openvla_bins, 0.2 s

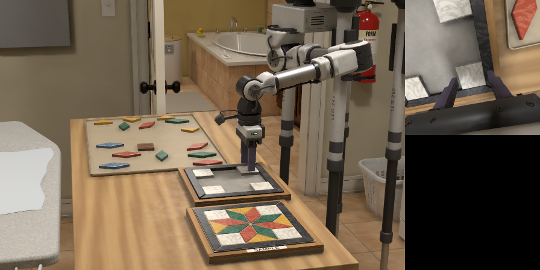R 133 82 1821, 0 96 30, -21 -29 93, 60. Base. Camera 655, 0 -96 -29

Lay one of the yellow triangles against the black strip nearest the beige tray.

121 111 140 128 126 128 140 128 128 128
